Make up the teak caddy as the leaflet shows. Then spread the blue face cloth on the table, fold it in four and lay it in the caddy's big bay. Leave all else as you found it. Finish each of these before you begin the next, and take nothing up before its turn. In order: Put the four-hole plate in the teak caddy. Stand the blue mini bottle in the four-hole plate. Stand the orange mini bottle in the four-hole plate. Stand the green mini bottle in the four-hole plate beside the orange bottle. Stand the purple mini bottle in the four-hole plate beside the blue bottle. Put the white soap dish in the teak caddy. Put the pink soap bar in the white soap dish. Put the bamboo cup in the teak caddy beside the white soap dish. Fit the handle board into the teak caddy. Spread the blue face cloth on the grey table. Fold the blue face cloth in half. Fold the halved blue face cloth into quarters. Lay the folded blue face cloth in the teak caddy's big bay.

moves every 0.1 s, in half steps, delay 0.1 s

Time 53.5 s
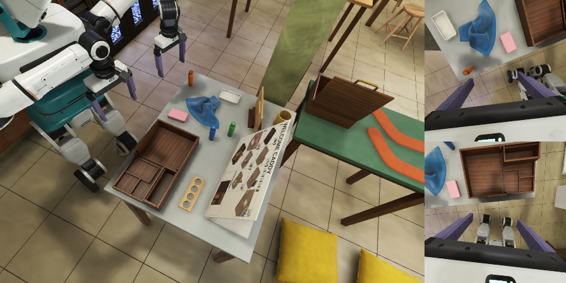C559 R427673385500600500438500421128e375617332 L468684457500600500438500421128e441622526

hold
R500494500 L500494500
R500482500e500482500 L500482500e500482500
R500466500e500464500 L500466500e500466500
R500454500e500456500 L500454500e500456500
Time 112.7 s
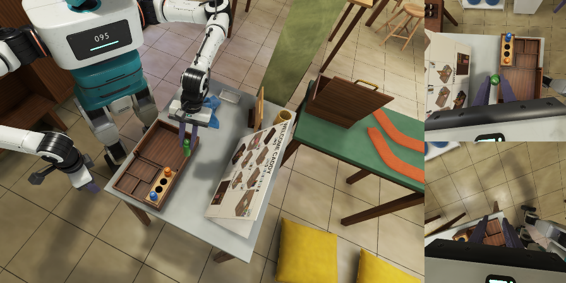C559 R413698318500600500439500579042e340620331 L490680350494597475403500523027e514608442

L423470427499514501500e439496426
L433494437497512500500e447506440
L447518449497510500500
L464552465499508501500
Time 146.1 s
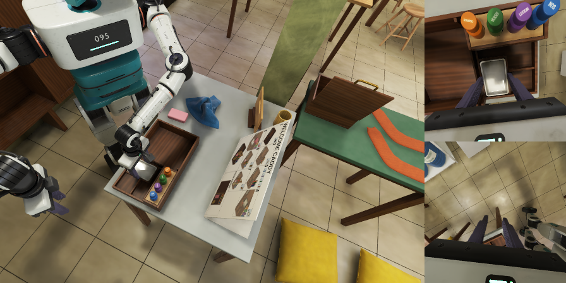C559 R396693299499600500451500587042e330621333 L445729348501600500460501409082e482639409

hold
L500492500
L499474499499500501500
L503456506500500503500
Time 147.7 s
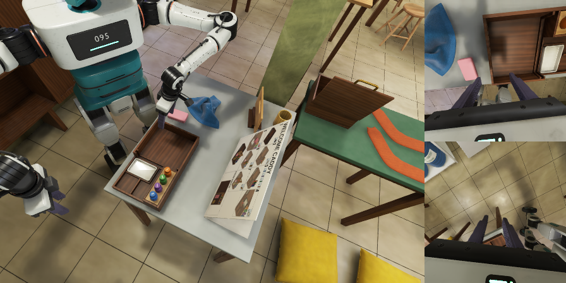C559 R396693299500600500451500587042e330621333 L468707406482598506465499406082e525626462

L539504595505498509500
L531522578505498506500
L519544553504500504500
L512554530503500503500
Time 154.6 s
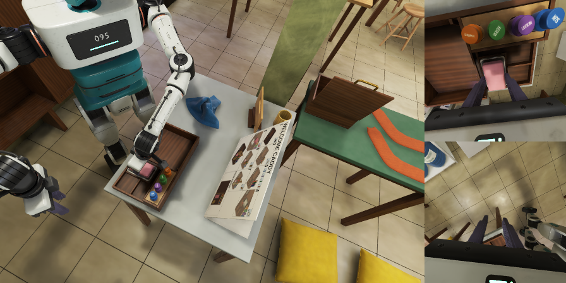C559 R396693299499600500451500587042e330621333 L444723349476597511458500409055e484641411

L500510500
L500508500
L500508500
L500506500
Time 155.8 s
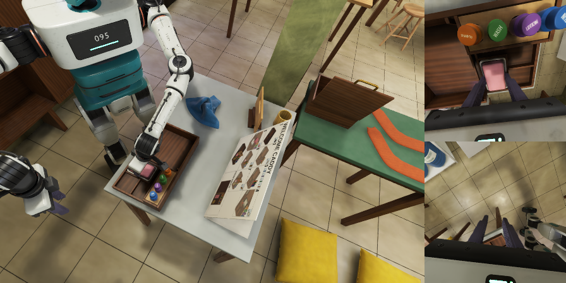C559 R396693299499600500451500587042e330621333 L444726349476597511458500409064e483643410

hold
hold
L500490500
L500468500
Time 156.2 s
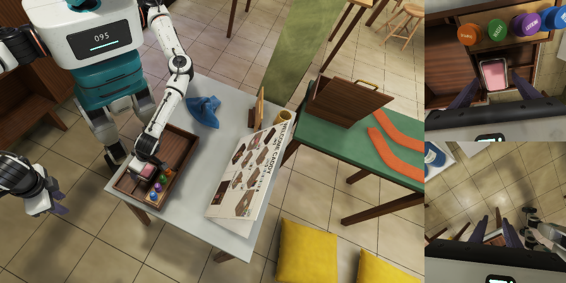C559 R396693299499600500451500587042e330621333 L444726349476597511458500409095e484642411

L506440503500498497500
L514412506499498496500
L532400514497498494500e542432518
L556402522497496491500e550426533
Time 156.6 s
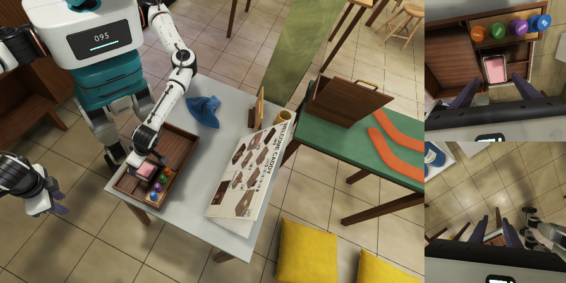C559 R396693299499600500451500587042e330621333 L447711349478597509459500409095e490631413

L580418533496496490500
L598442543496496490500
L610464548496496490500
L616482551498494489500e561476569
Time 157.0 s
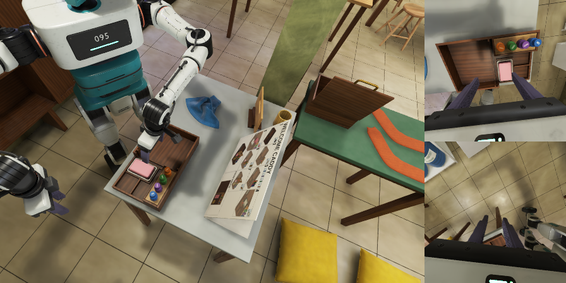C559 R396693299500600500451500587042e330621333 L465695357486599505462499407095e505621426

L618490551498494486500e554480570
L618490551498494486500e548482572
L618492551498494486500
L618492551496494484500
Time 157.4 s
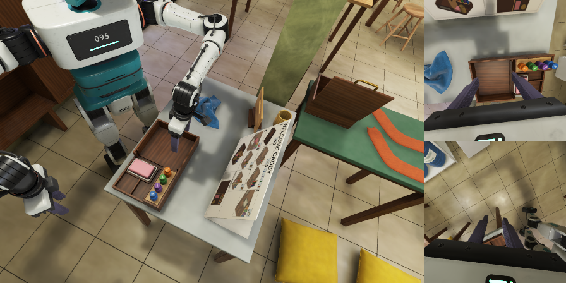C559 R396693299500600500451500587042e330621333 L492692369496600501467500406095e516617442

L618492551496494484500
L618490551496494484500e526490569
L618490551495494483500e522492567
L618490551495494483500e519498567
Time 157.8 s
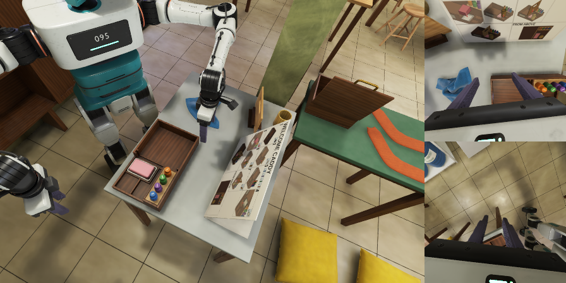C559 R396693299499600500451500587042e330621333 L518690380507600498471500404095e522616458

L618490551496494484500e515502563
L618490551498494483500e509498554
L618490551498494483500
L618490551496494484500
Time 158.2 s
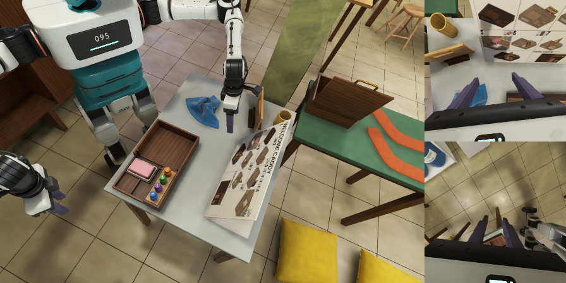C559 R396693299499600500451500587042e330621333 L545688391520598495475500403095e525617471

L620490552496492484500
L618490551498494483500e502504537
L617490552498494483500e502502526
L617488552498494486500e501504521
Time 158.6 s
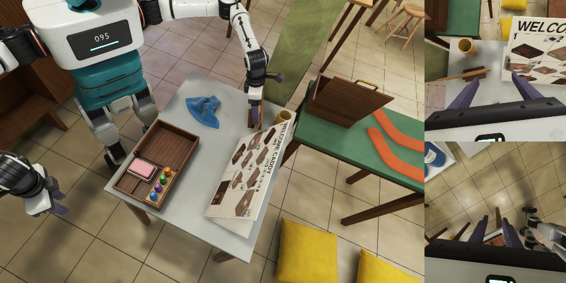C559 R396693299499600500451500587042e330621333 L571686403531595494480500402095e526618479

L617492552498494486500e501506513
L616496551498496486500
L607512548498496489500
L589536540499496490500
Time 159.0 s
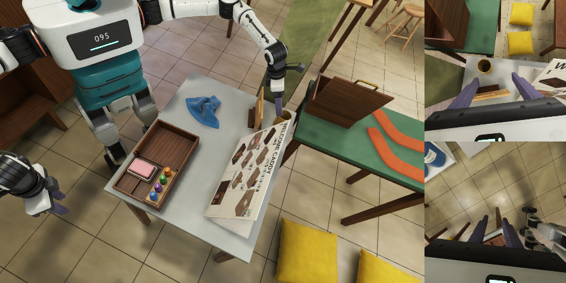C559 R396693299499600500451500587042e330621333 L597684415540591493484500401095e526621480

L566558526499496490500
L541572514497498491500
L520570506499498493500
L507552502
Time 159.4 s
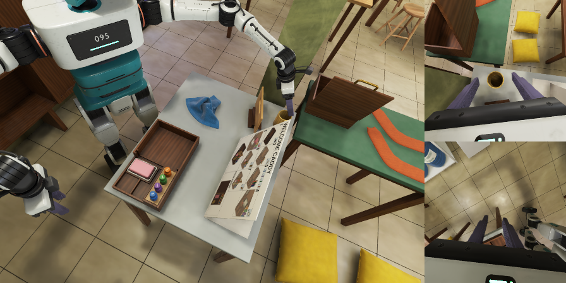C559 R396693299499600500451500587042e330621333 L610698421545589494486500401095e527628478

L500530497
hold
hold
L500500500
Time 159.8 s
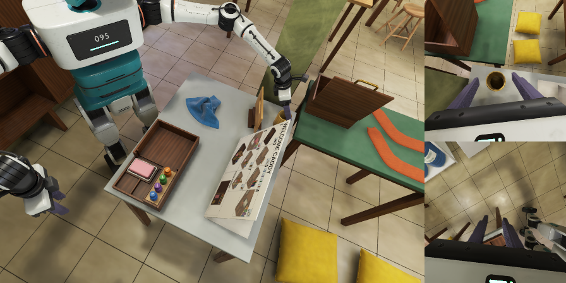C559 R396693299499600500451500587042e330621333 L610703420547588494487500401095e527629477

hold
hold
hold
L499516501e500498494
L499534501
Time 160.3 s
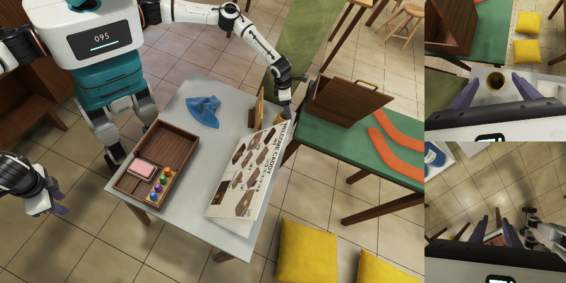C559 R396693299499600500451500587042e330621333 L610705421546588494487500401095e527629477

L500546500
L500552500
L500546500
L500536500
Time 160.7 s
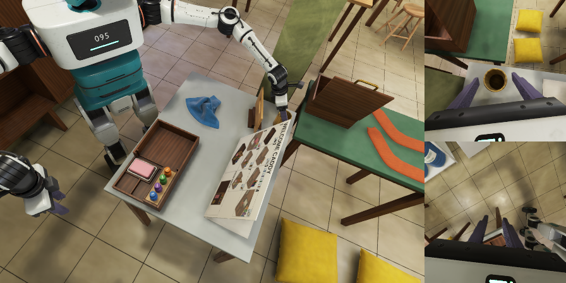C559 R396693299499600500451500587042e330621333 L610714421546588494487500401095e527633475

L500526500
L500520500
hold
L500502500
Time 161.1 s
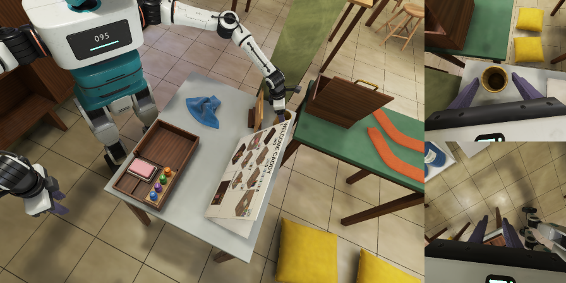C559 R396693299499600500451500587042e330621333 L610719421546588494487500401095e526636474

hold
hold
L500500500500500500466
hold
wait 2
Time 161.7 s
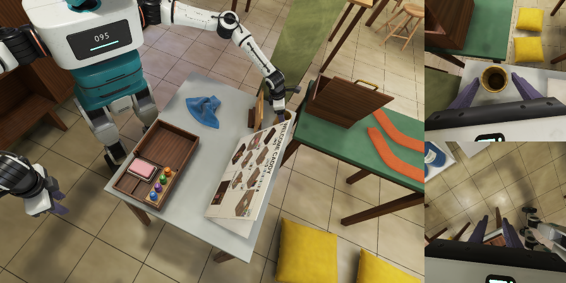C559 R396693299499600500451500587042e330621333 L610719421546588494487500401083e526636474

hold
hold
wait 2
L500478500500502500500
L499454499500504500500
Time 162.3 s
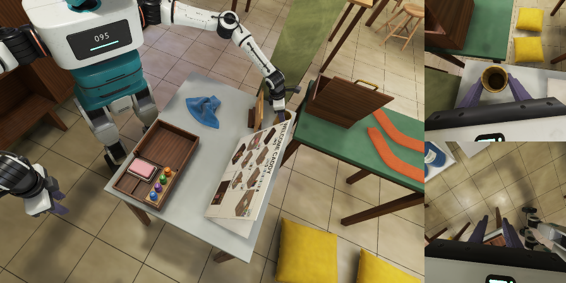C559 R396693299499600500451500587042e330621333 L610718421547588494486500401066e527635475

L493424496500510500500
L488402492500516500500e500454535
L478392488500520500500e500450535
L464394479500522500500
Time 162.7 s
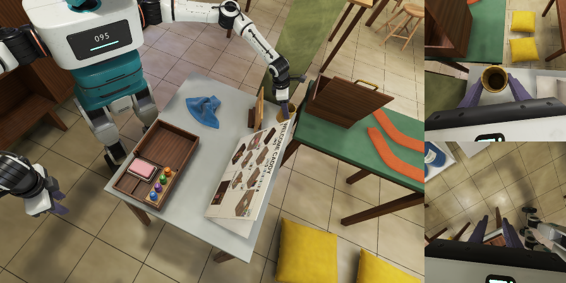C559 R396693299499600500451500587042e330621333 L607698419546588488475500403066e527626482

L447402470500524500500
L433414464501526501500
L418432456501528501500
L407450450499528501500
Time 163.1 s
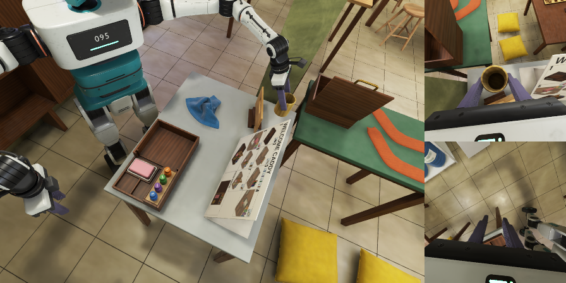C559 R396693299499600500451500587042e330621333 L592679411543588480456501410066e525620489

L400470446499530501500e495484515
L396486444500532503500
L392498442501534501500
L392506442500536500500
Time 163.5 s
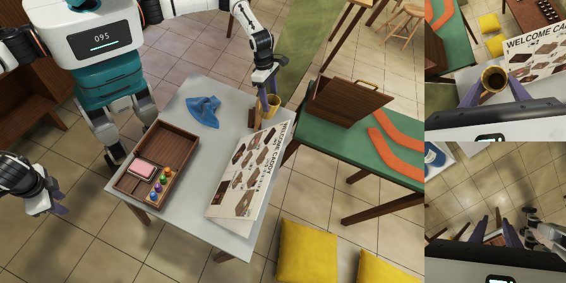C559 R396693299499600500451500587042e330621333 L570674399536588470436501423066e525618491

L392510442499536501500
L392512442500536503500e502496482
L392512445501538501500e502494476
L392512445500538500500e501490472
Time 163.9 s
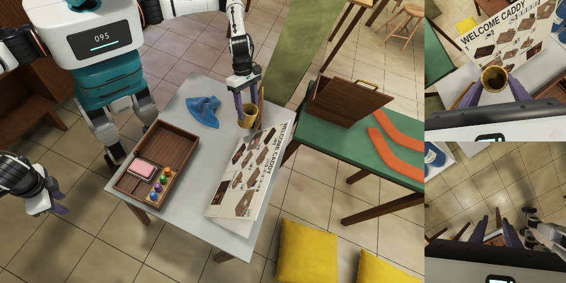C559 R396693299499600500451500587042e330621333 L546676387527588462417501444066e525618488

L392512445499538501500
L392510445499538501500
L392510445500538500500
L390512447500538500500e498492445
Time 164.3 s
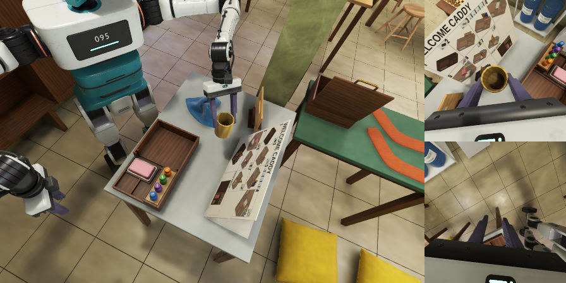C559 R396693299499600500451500587042e330621333 L521679374515588455405501470066e526617478

L390512447500538503500e495490442
L390510447500538503500
L391510448500538500500
L391510448500536500500
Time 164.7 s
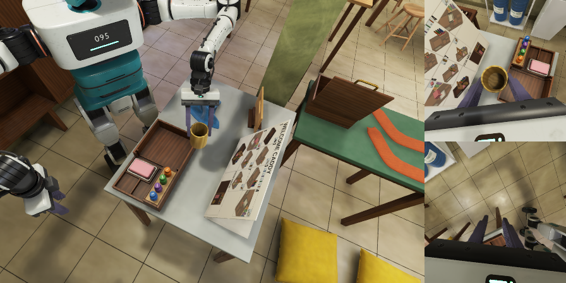C559 R396693299499600500451500587042e330621333 L497682363501589454400500499066e524616464

L391510448499534501500e480502426
L393510447499534501500e476500427
L393512450499534501500e469504422
L393510450499532501500e464508424
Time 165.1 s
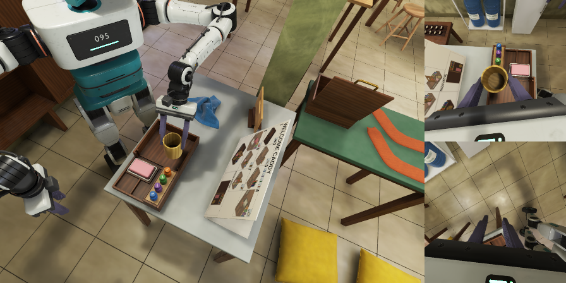C559 R396693299499600500451500587042e330621333 L473684351488589455403500526066e518616446

L393510450499530499500e456508421
L393512450499528499500e450516420
L394516451499528501500e445520423
L398524453499526501500e440524427
